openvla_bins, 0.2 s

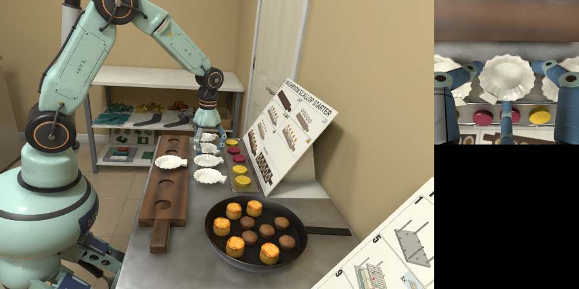R -43 8 1026, -7 91 41, 42 -35 84, 81, tips 0 -47 147, 42 25 147, -43 25 147. Base. Camera 466, 7 -91 -42

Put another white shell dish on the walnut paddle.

128 128 128 128 128 128 117 128 128 128 126 127 127 129 127 127 128 128 128
